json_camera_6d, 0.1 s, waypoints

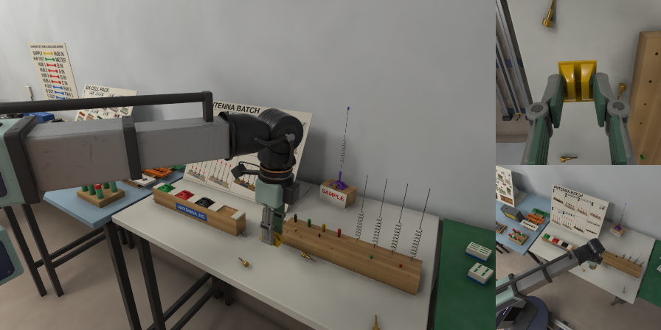R 53 145 620, -1 91 41, 56 -33 76, 28. Base. Camera 476, -2 -91 -41
{"arm": {"position": [0.053, 0.145, 0.620], "rotation": [-0.825, -0.238, 0.512, 0.565, -0.332, 0.755], "gripper": 0.028}, "base": [0.000, 0.000, 0.000]}

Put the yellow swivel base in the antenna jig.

{"arm": {"position": [-0.011, 0.084, 0.685], "rotation": [-0.823, -0.284, 0.492, 0.563, -0.294, 0.772], "gripper": 0.022}, "base": [0.000, 0.000, 0.000]}
